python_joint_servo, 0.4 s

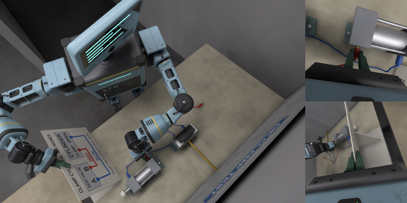R joints 92 94 -72 119 -63 51 8, 431 -363 238, 45 58 -68, 29 -82 -50, 3. L joints 94 9 -93 91 56 -90 -77, 503 4 57, 34 12 -93, 34 -94 0, 14. Torso joints 472. Base. Camera 690 63 1134, -43 8 -90, 35 93 -8
right.servo_j([1.614, 1.633, -1.259, 2.070, -1.096, 0.894, 0.133])
right.gripper.move(0.003)
left.servo_j([1.643, 0.165, -1.618, 1.585, 0.972, -1.572, -1.341])
left.gripper.move(0.014)
torso.move(0.472)
base.move(0.000, 0.000, 0.000)

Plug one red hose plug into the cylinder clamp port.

right.servo_j([1.613, 1.623, -1.259, 2.061, -1.100, 0.896, 0.135])
right.gripper.move(0.001)
left.servo_j([1.647, 0.169, -1.613, 1.520, 0.970, -1.535, -1.401])
left.gripper.move(0.000)
